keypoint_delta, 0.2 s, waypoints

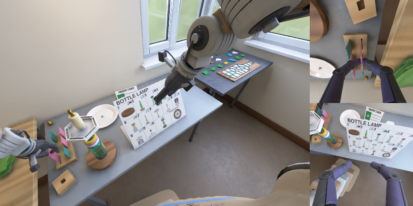R 35 286 312, -29 91 30, 71 0 70, 46, tips 0 -31 146, 0 31 147. L -481 555 231, -19 94 27, -81 0 -59, 0, tips 0 9 145, 0 -7 146. Base. Head -20 45. Camera 677, 0 71 71, 100 0 0

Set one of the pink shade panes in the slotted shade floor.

R501500500495500497502500503t500499500i500501500 L537401501500500498500500498t500491496i500514492 B500500500 E501500
